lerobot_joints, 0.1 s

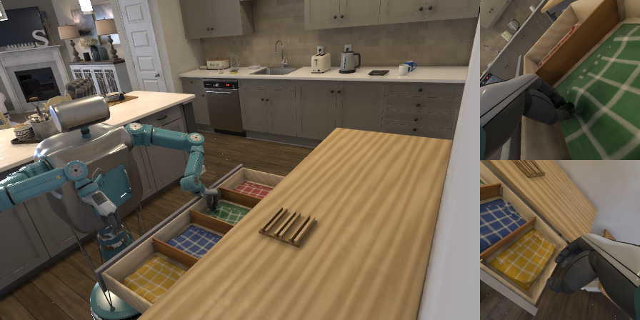R joints 117 53 -92 121 77 -84 69, 487 -199 1003, -15 0 -99, 99 1 -15, 35, tips 15 22 124, 21 72 125, 4 72 125. L joints 78 43 -93 100 52 -107 150, 479 314 758, 0 0 -100, 0 -100 0, 1, tips 15 -37 125, 22 -53 126, 4 -53 126. Torso joints 234. Base. Camera 1412 -599 1616, -56 71 -43, 81 58 -11
{"right_j1.pos": 116.8, "right_j2.pos": 52.5, "right_j3.pos": -92.3, "right_j4.pos": 121.2, "right_j5.pos": 77.1, "right_j6.pos": -83.6, "right_j7.pos": 69.2, "right_grip.pos": 36, "right_thumb_x.pos": 15.2, "right_thumb_y.pos": 21.8, "right_thumb_z.pos": 124.1, "right_index_x.pos": 20.8, "right_index_y.pos": 71.9, "right_index_z.pos": 125.4, "right_middle_x.pos": 3.9, "right_middle_y.pos": 71.7, "right_middle_z.pos": 125.1, "left_j1.pos": 78.3, "left_j2.pos": 43.2, "left_j3.pos": -93.5, "left_j4.pos": 100.0, "left_j5.pos": 51.7, "left_j6.pos": -107.0, "left_j7.pos": 149.9, "left_grip.pos": 1, "left_thumb_x.pos": 15.0, "left_thumb_y.pos": -37.0, "left_thumb_z.pos": 125.1, "left_index_x.pos": 22.2, "left_index_y.pos": -53.2, "left_index_z.pos": 126.2, "left_middle_x.pos": 3.9, "left_middle_y.pos": -52.9, "left_middle_z.pos": 126.4, "t1.pos": 233.9, "forward.pos": 0.0, "left.pos": 0.0, "turn_left.pos": 0.0}

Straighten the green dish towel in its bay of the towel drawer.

{"right_j1.pos": 116.8, "right_j2.pos": 52.5, "right_j3.pos": -92.3, "right_j4.pos": 121.2, "right_j5.pos": 77.1, "right_j6.pos": -83.6, "right_j7.pos": 69.2, "right_grip.pos": 36, "right_thumb_x.pos": 15.3, "right_thumb_y.pos": 21.3, "right_thumb_z.pos": 124.0, "right_index_x.pos": 20.8, "right_index_y.pos": 72.0, "right_index_z.pos": 125.4, "right_middle_x.pos": 4.0, "right_middle_y.pos": 71.7, "right_middle_z.pos": 125.1, "left_j1.pos": 78.1, "left_j2.pos": 43.1, "left_j3.pos": -93.6, "left_j4.pos": 99.7, "left_j5.pos": 51.5, "left_j6.pos": -106.8, "left_j7.pos": 149.9, "left_grip.pos": 0, "left_thumb_x.pos": 16.7, "left_thumb_y.pos": -53.7, "left_thumb_z.pos": 119.2, "left_index_x.pos": 20.4, "left_index_y.pos": -41.5, "left_index_z.pos": 121.4, "left_middle_x.pos": 4.5, "left_middle_y.pos": -45.1, "left_middle_z.pos": 122.6, "t1.pos": 233.9, "forward.pos": 0.0, "left.pos": 0.0, "turn_left.pos": 0.0}
